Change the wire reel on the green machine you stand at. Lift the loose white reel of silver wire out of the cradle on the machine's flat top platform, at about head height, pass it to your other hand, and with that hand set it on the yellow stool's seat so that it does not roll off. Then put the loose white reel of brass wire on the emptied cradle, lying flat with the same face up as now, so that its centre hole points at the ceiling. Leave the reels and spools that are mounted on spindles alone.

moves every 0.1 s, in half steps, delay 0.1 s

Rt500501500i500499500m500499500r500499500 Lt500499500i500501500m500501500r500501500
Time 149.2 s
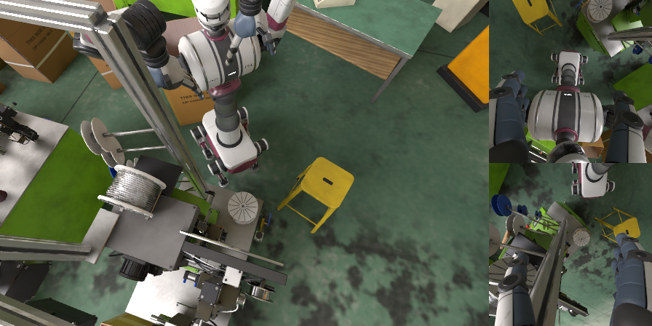C567 R447641359500600500588500548126t500425645i523574647m500574647r477574647e389622397 L501640403500600500412500452126t500576645i523426647m500426647r477426647e538615466

R516508502501496497500t500505500i500495500m500495500r500495500 L507500497497500503500t500497502i500502501m500502501r500502501
R538520503503492492500 L520502491495500509500t500487504i500507502m500507502r500507502
R565532509506488489500i500498500m500498500r500498500 L535504485490498513500t500496502i500502501m500502501r500502501
R584542513509484485500t500507502i500497501m500497501r500497501 L546506480487496516500t500487504i500506502m500506502r500506502
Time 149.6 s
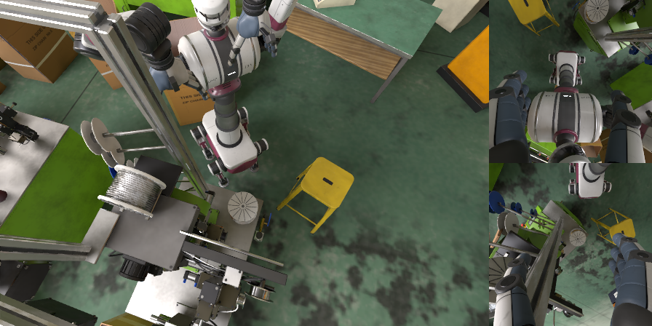C567 R452643359504600501586496551122t500429645i523569647m500569647r477569647e389622396 L503641402496600497412495452123t500570647i523430648m500430648r477430648e540615466

R590550522513482479500t500501500i500499500m500499500r500499500 L550506480486496519500t500479504i500511503m500511503r500511503
R590554531516482476500t500505502i500497501m500497501r500497501 L551506482485496520500t500502499i500499499m500499499r500499499
R579556542518486472500t500512502i500493501m500493501r500493501e493530455 L546508484481494521500t500496500i500502500m500502500r500502500
R567558554521488469500t500501500i500500499m500500499r500500499e476544445 L544508485481494521500t500514495i500492497m500492497r500492497
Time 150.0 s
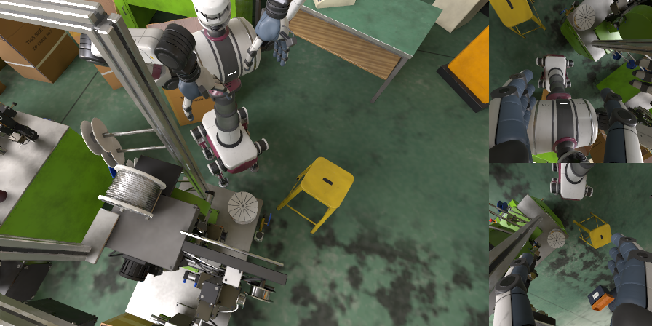C567 R471654365517598512577480560116t500433646i523567648m500567648r477567648e393624391 L513642397483598486416478451108t500560650i523435649m500435649r477435649e552617471

R548556560523492468500t500505500i500498500m500498500r500498500e458556444 L539510485480494520500t500502499i500499500m500499500r500499500
R528554564525494467500t500492498i500504499m500504499r500504499e446558456 L534512483482494519500t500509496i500496498m500496498r500496498e560526526
R507550567525496467500e434560470 L526514484483492521500i500499499m500499499r500499499e556528524
R494546566528496468500t500494498 L521516482483492521500
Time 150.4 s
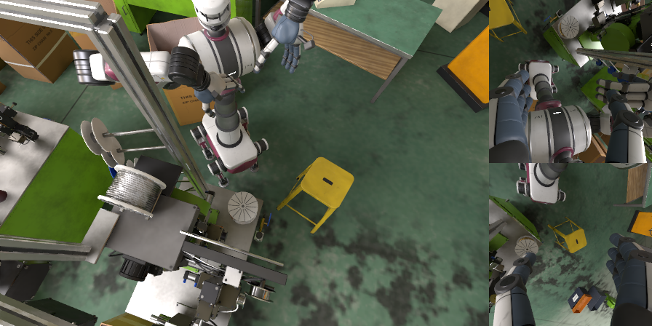C567 R480665378536589529567454559113t500435647i523566647m500566647r477566647e386634380 L521644394470591472423459452118t500567647i523431648m500431648r477431648e565622477

R480544563528498470500 L516520482481494521500
R467542560528498470500 L514522481483494521500
R457538551529500472500 L512522482483494521500
R448536540532500473500 L511520480483494521500
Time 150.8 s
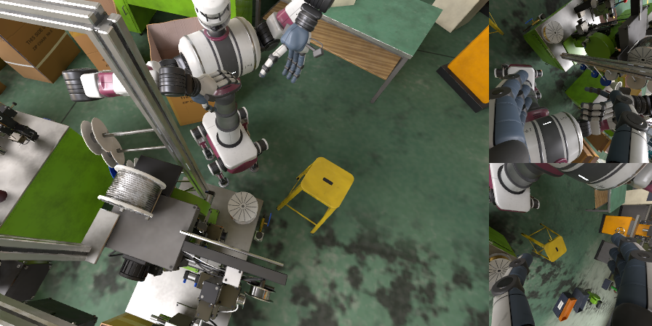C567 R476674391553572545553431548118t500431645i523567647m500567647r477567647e370648377 L524648389458581459432442454123t500571645i523430647m500430647r477430647e574628482

R439534526533502475500 L510520483484494522500
R435534511532504479500 L510522483484494522500
R431530502534506483500 L510522483484494522500
R428526499533510486500 L509520485484494522500e539542514
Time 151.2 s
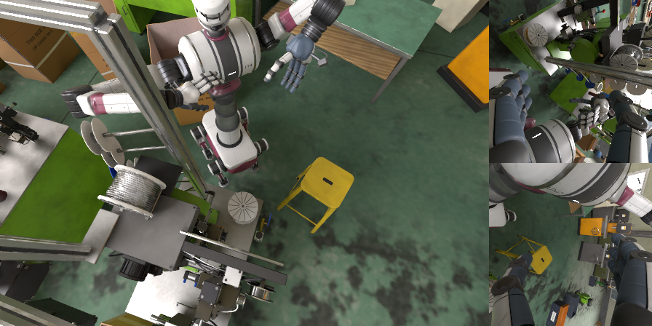C567 R465680396564552556542415531119t500431645i523567647m500567647r477567647e353671379 L525652386449570449443429459123t500571645i523430647m500430647r477430647e582635487

R423514499533516490500 L509520485484494522500
R420500502531520495500 L510520487484494522500
R416488502529522501500e472614565 L510520489484496524500
R413480496528524503500e479594568 L513520490484496524500
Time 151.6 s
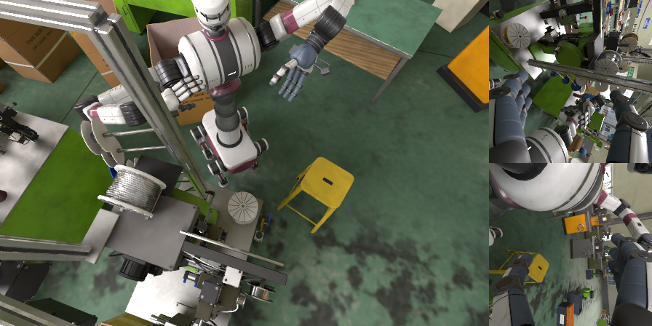C567 R447682396575531558536407502119t500431645i523567647m500567647r477567647e341700390 L527656382441552439459415467123t500571645i523430647m500430647r477430647e590643490

R412474484528526505500 L514520492485494522500
R409472472530524504500 L515522494485494522500
R406472460531522502500 L515522495484496522500
R406470454531522502500 L518522496484494522500
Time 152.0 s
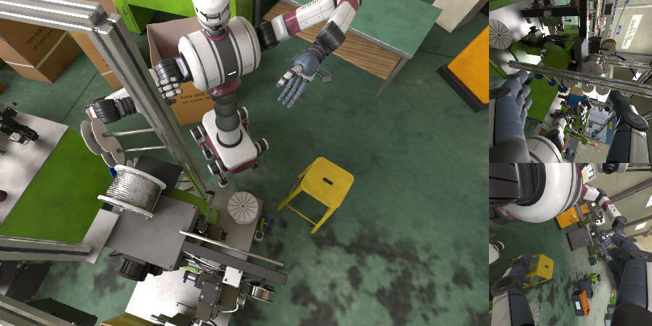C567 R431678393584522550537409479119t500431645i523567647m500567647r477567647e338718403 L530660380436537432473407475123t500571645i523430647m500430647r477430647e596653493

R407468451531522502500 L520522502484492522500
R405468452531522502500 L524524509484492522500
R404466450533522501500 L530526518483492521500
R406464449533520501500 L536530523483490516500
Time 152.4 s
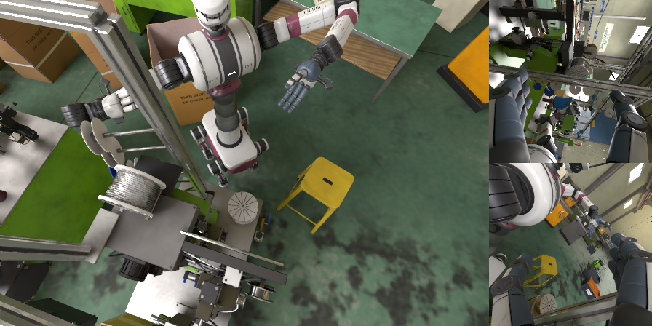C567 R409671381592511538531419450119t500431645i523567647m500567647r477567647e338723409 L535665381435515425492401487123t500571645i523430647m500430647r477430647e602665497

R408462449531520502500 L542532532484486513500
R408460449530522500500 L544530540485486511500
R409458446532522499500 L540526542488488507500
R414458442532522499500 L533520536491490504500
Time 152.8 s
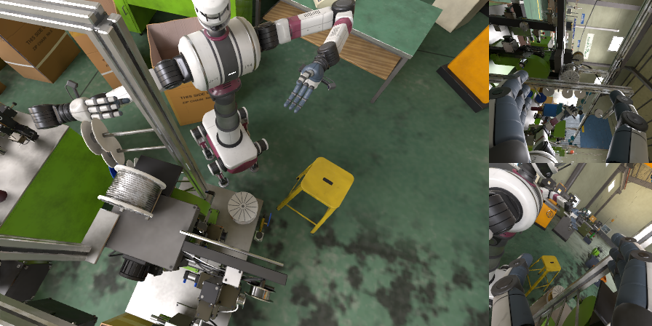C567 R389663370597504525521433429119t500431645i523567647m500567647r477567647e336720410 L543671388442500418502400499123t500571645i523430647m500430647r477430647e605681508

R426458430533522501500 L520512522494492502500
R437458421533520501500 L508506508
R456462410534518503500
R476466399534518503500
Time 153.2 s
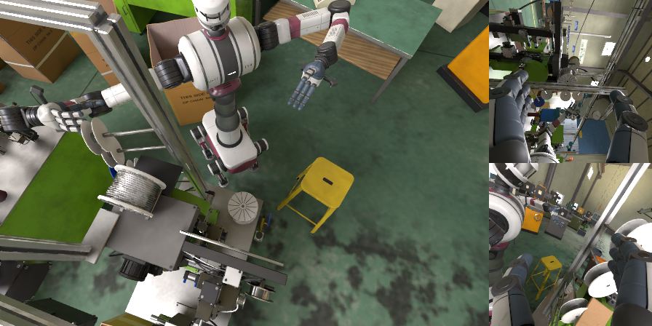C567 R374655355599500511510453412119t500431645i523567647m500567647r477567647e336711405 L547673392446496416503400502123t500571645i523430647m500430647r477430647e603687516

R492472392535516505500
R504476389535514506500
R512480388535514506500
R517484388535516505500
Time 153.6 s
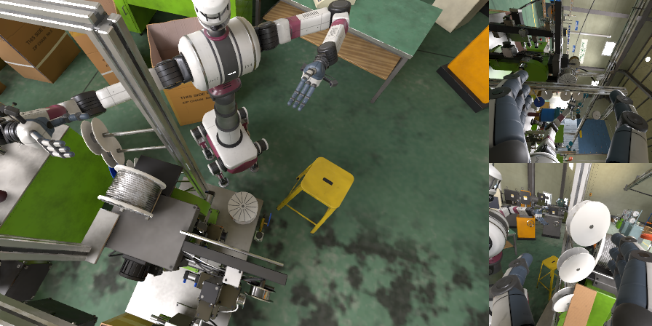C567 R372650333600502501501477403119t500431645i523567647m500567647r477567647e339697394 L547673392446496416503400502123t500571645i523430647m500430647r477430647e603687516

R518488401532514503500
R519490418526512504500
R515494445517510504500
R509496474
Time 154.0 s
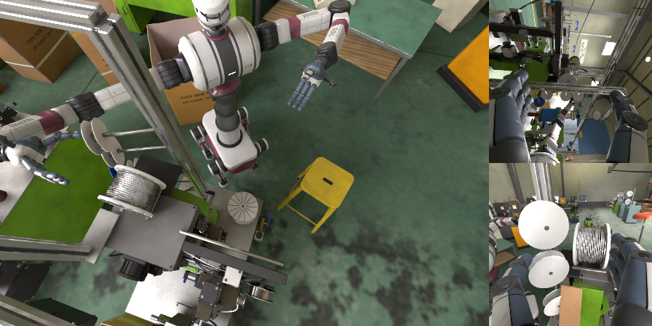C567 R375649316600505494494496400119t500431645i523567647m500567647r477567647e347685382 L547673392446496416503400502123t500571645i523430647m500430647r477430647e603687516

hold
hold
R502498499500500500500
R505500496
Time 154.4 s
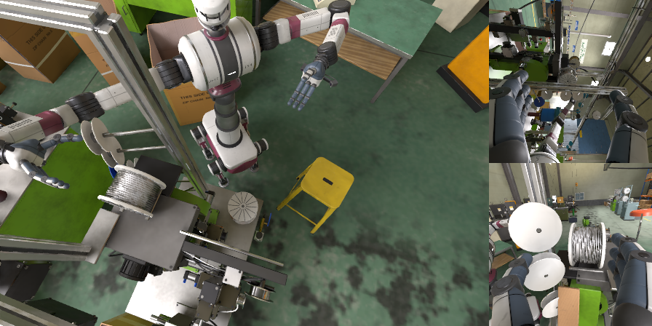C567 R376649313599506492492499400119t500431645i523567647m500567647r477567647e348683381 L547673392446496416503400502123t500571645i523430647m500430647r477430647e603687516

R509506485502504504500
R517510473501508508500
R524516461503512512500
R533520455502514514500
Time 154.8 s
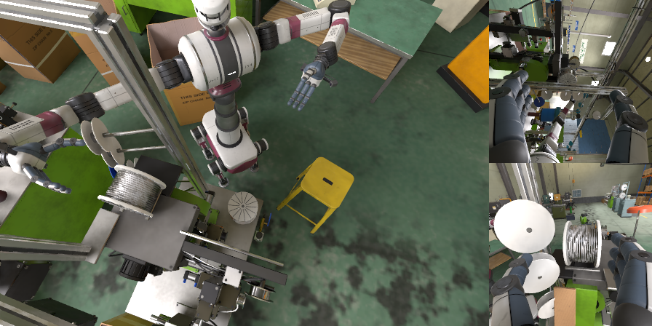C567 R378650309599510488488500401119t500431645i523567647m500567647r477567647e349682380 L547673392446497416503400502123t500571645i523430647m500430647r477430647e603687516

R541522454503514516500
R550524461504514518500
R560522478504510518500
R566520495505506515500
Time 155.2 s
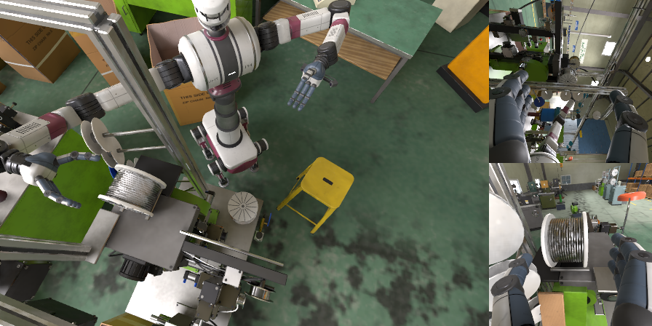C567 R388655300595522479479500402119t500431645i523567647m500567647r477567647e350681379 L547673392446497416503400502123t500571645i523430647m500430647r477430647e603687516

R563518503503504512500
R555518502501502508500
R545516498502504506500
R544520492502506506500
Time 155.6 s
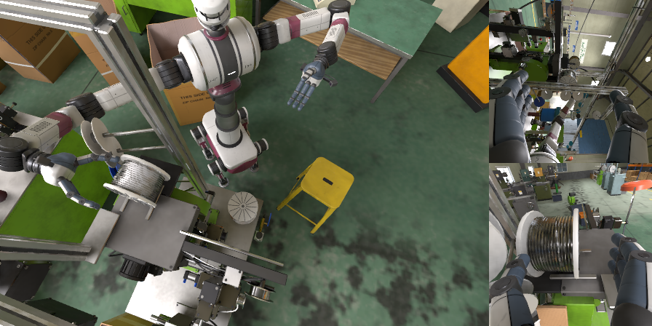C567 R399658301593529479477501403124t500425643i523567647m500567647r477567647e348684380 L546673392446496416503400502123t500571645i523430647m500430647r477430647e603687516

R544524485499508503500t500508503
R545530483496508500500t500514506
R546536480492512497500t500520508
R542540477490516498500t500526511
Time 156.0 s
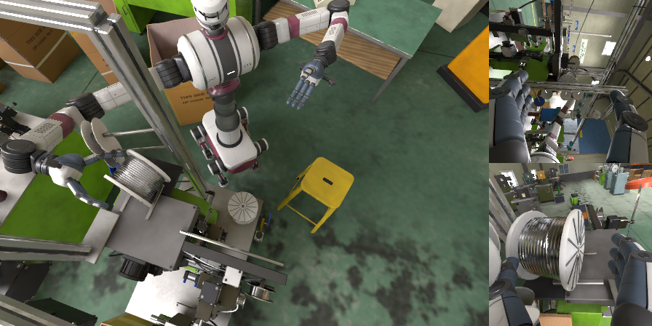C567 R403660301594527481479504402126t500412636i523567647m500567647r477567647e348684380 L546673393446496416503400502123t500571645i523430647m500430647r477430647e603687516

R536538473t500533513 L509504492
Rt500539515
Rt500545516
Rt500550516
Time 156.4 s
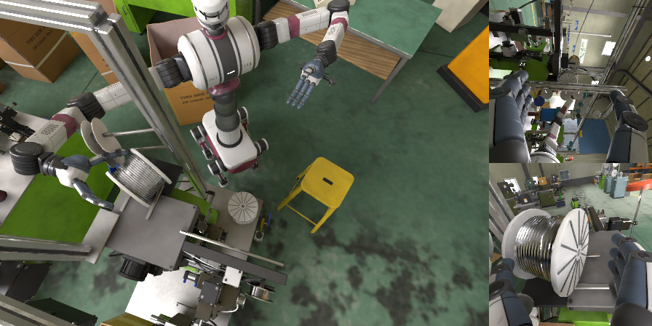C567 R405662302595524481479506402126t500408634i523567647m500567647r477567647e347686381 L546673393446496416503400502123t500571645i523430647m500430647r477430647e603687516

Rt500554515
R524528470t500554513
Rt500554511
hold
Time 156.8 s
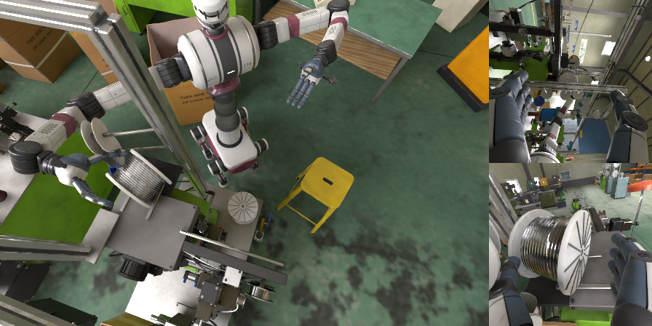C567 R405661303595523481479506402126t500416639i523567647m500567647r477567647e347686381 L546672394446496416503400503123t500571645i523430647m500430647r477430647e603687516

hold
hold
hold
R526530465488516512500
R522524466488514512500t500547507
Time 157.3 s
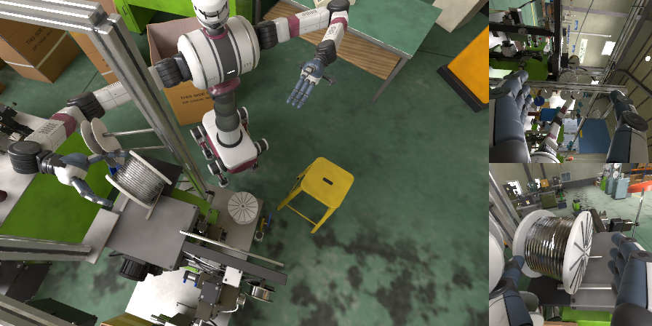C567 R404660303596522482480507402126t500420640i523567647m500567647r477567647e347686381 L546672394446496416503400503123t500571645i523430647m500430647r477430647e603687516

R519518468487510510500
R514512472487508510500
R510510472490508511500t500544506
R507510471490508511500
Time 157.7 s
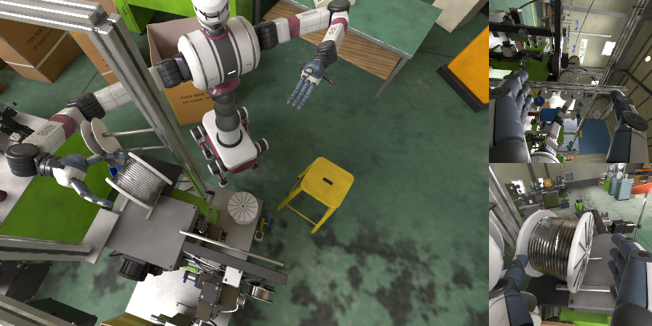C567 R404659302596522485483505402120t500430644i523567647m500567647r477567647e348685380 L547673393446496416503400502123t500571645i523430647m500430647r477430647e603687516

R501508471t500527503
R493502475493506503500t500514502
R484498479t500503501
R483498481496504502500t500484500
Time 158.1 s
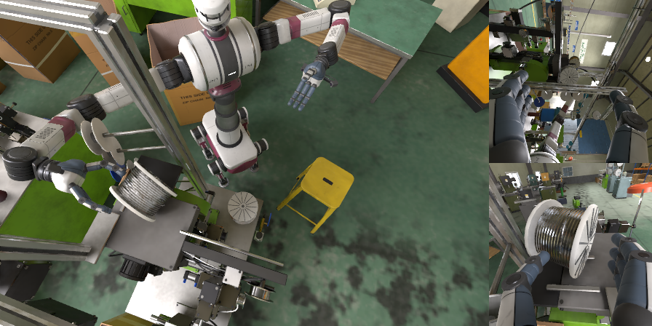C567 R405660298595526483482502402092t500458648i523567647m500567647r477567647e350683378 L547673392446497416503400502123t500571645i523430647m500430647r477430647e603687516

R484500479498506501500t500474497
R485500476500506500500t500474496
R488500477500506500500t500482496
R489500479500506500500t500490497
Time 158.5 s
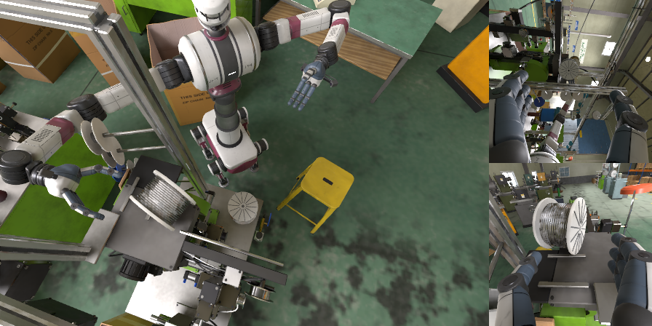C567 R401660293594526479479500402109t500441648i523567647m500567647r477567647e353681376 L547673392446497416503400502123t500571645i523430647m500430647r477430647e603687516

R489500479500506500500
R489502479500506500500t500497499
R490502482
R493502488500504500500
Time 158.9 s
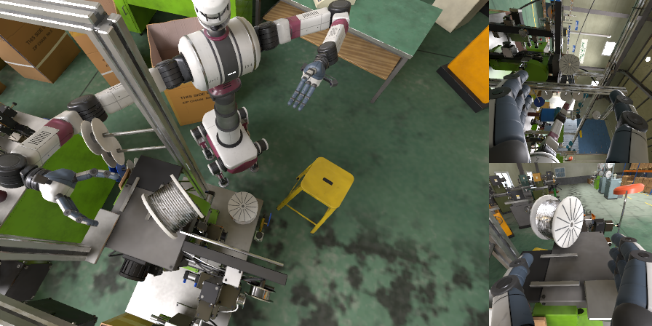C567 R399660289594526476475500403118t500432645i523567647m500567647r477567647e355679374 L547673392446496416503400502123t500571645i523430647m500430647r477430647e603687516

R497500493
hold
hold
hold
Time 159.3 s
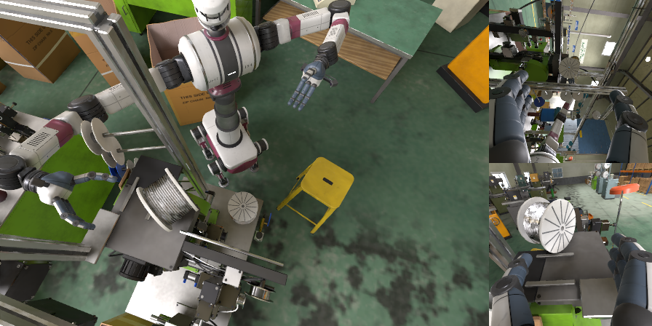C567 R398660287593526474473500404119t500431645i523567647m500567647r477567647e356678373 L547673392446496416503400502123t500571645i523430647m500430647r477430647e603687516

hold
R502502514497502493500t500497500i500504499m500504499r500504499
R507504525495502483500
R511504526494502470500i500503500m500503500r500503500
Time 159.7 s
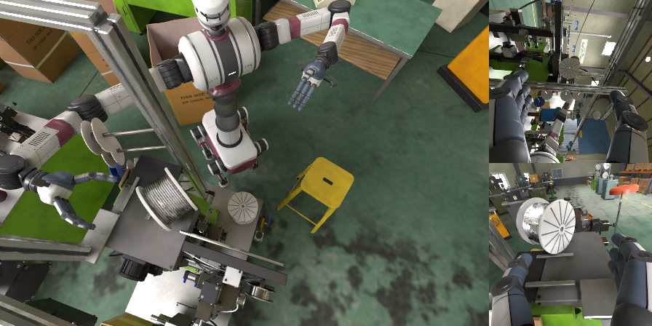C567 R398660287593524473473500404120t500430645i523568647m500568647r477568647e354680375 L547673392446496416503400502123t500571645i523430647m500430647r477430647e603687516

R521502513493502464500
R534492483495498463500
R543480453497494464500
R548462431506496473500
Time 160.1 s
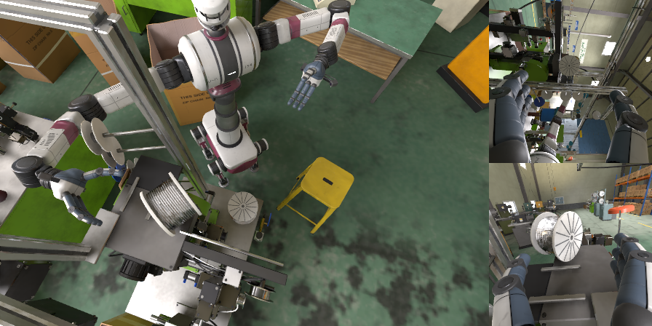C567 R402660290596500472472502404126t500428645i523571647m500571647r477571647e348688380 L547673392446497416503400502123t500571645i523430647m500430647r477430647e603687516

R552446423511500486500
R555432430514506503500
R556428443516512517500
R549426463517520525500
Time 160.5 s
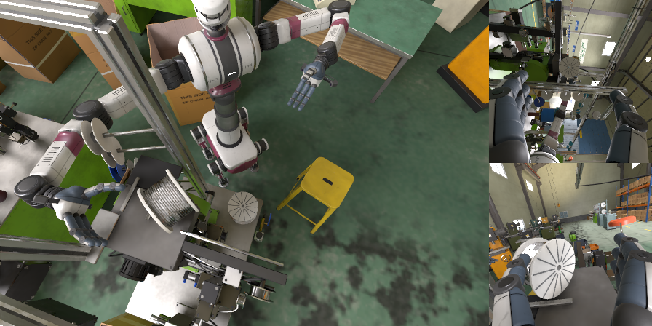C567 R413649275596492473474512404126t500427645i523571647m500571647r477571647e363678367 L547673392446497416503400502123t500571645i523430647m500430647r477430647e603687516

R540428482516524528500
R527430501515524530500
R518434516514524531500e520436520
R519444529514524531500
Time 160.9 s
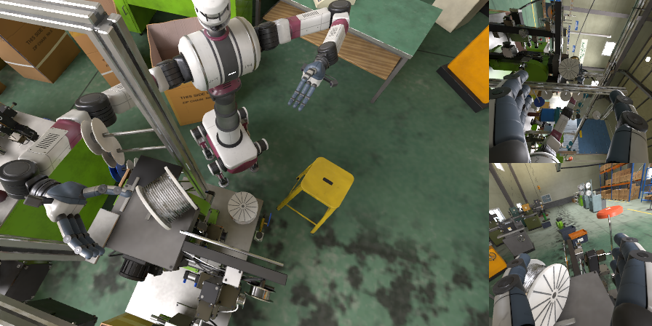C567 R422635270591514460458516411126t500427645i523571647m500571647r477571647e375662365 L547673392446496416503400502123t500571645i523430647m500430647r477430647e603687516

R521456539514522531500
R529472546514520531500
R537490549514518533500
R544510551516518532500
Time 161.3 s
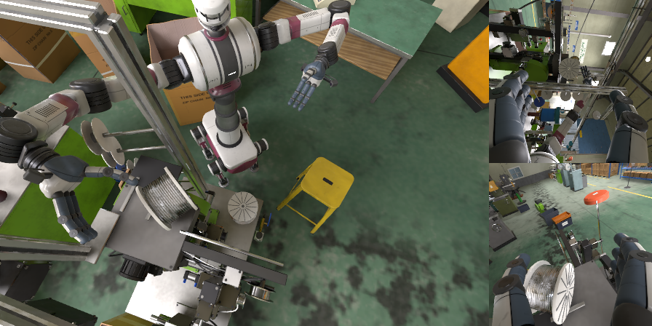C567 R426626277577538449441513420126t500427645i523571647m500571647r477571647e375651371 L547673392446496416503400502123t500571645i523430647m500430647r477430647e603687516

R545528553516516532500
R538540558516516532500
R529546562518516531500
R518544556516512526500
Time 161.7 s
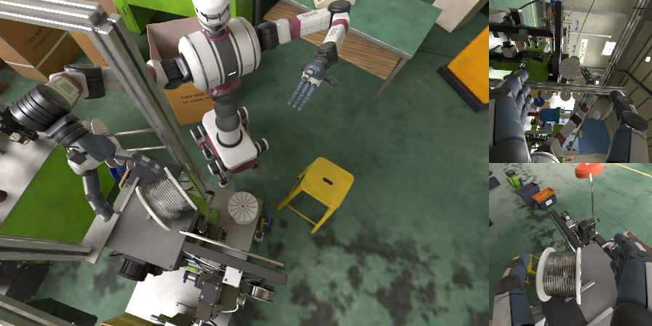C567 R434632289559560446429506429126t500427645i523571647m500571647r477571647e373644379 L547673392446496416503400502123t500571645i523430647m500430647r477430647e603687516

R511536545511508521500e494494511
R504522524507504512500e496502502
R501508508504502505500e499502498
hold
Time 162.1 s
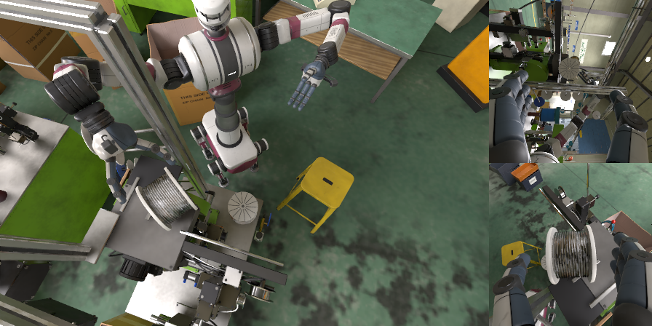C567 R437639298545572447424500435126t500427645i523571647m500571647r477571647e371642382 L547673392446496416503400502123t500571645i523430647m500430647r477430647e603687516

hold
hold
hold
R505508496506500504500
R508518492513500510500
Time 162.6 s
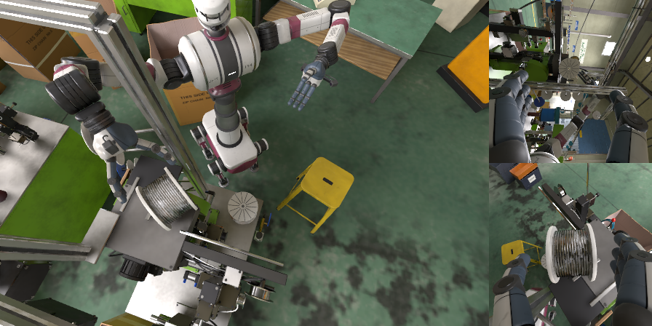C567 R437639298545572448424500435126t500427645i523571647m500571647r477571647e372641382 L547673392446496416503400502123t500571645i523430647m500430647r477430647e603687516

R511528486518500516500
R513532485521500519500
R511532486522500521500
R510528489521500519500
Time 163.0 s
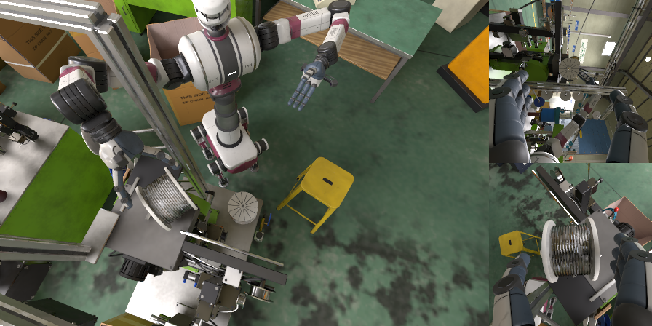C567 R439645296537582457424500435126t500427645i523571647m500571647r477571647e381638378 L547673392446496416503400502123t500571645i523430647m500430647r477430647e603687516

R509526492518500516500
R508524492515500515500
R504522494515500513500
R504522494513500510500
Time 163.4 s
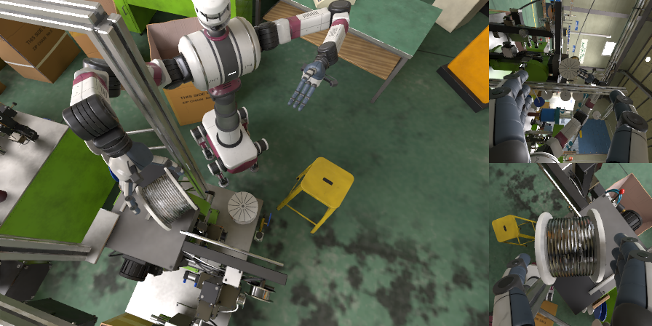C567 R440650294526591469424500435126t500427645i523571647m500571647r477571647e393637374 L547673392446497416503400502123t500571645i523430647m500430647r477430647e603687516

R502522495511500510500
R503522497511500510500
R503524497510500509500
R503522497509500507500
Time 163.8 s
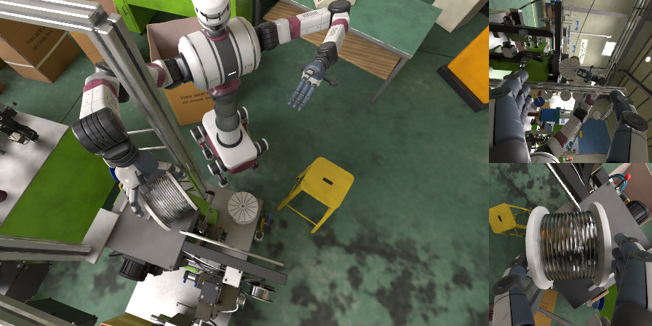C567 R440654294520595476424500435126t500427645i523571647m500571647r477571647e401638370 L547673392446497416503400502123t500571645i523430647m500430647r477430647e603687516

R501514497507500506500
hold
hold
hold
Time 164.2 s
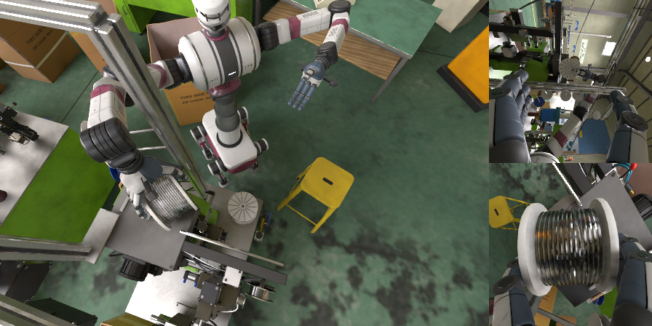C567 R441658293515597482424500435126t500427645i523571647m500571647r477571647e405639368 L547673392446497416503400502123t500571645i523430647m500430647r477430647e603687516

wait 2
Rt500505500i500496500m500496500r500496500
Rt500506500
Ri500496500m500496500r500496500
Rt500503500i500496500m500496500r500496500
Rt500503500i500496500m500496500r500496500
Ri500496500m500496500r500496500
Rt500503500i500496500m500496500r500496500
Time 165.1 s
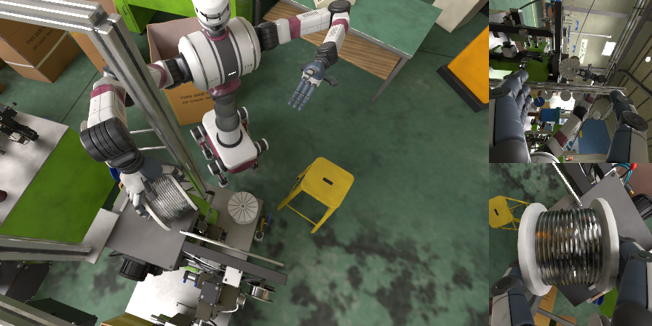C567 R441658293515597482424500435111t500434645i523564647m500564647r477564647e405639368 L547673392446497416503400502123t500571645i523430647m500430647r477430647e603687516

Ri500496500m500496500r500496500
Rt500503500
Rt500503500i500496500m500496500r500496500
Rt500503500
Rt500503500i500496500m500496500r500496500
Rt500503500i500496500m500496500r500501500
Rt500499500i500501500m500501500r500501500
Rt500511501i500496500m500496500r500495500
Rt500523501i500489501m500489501r500488501
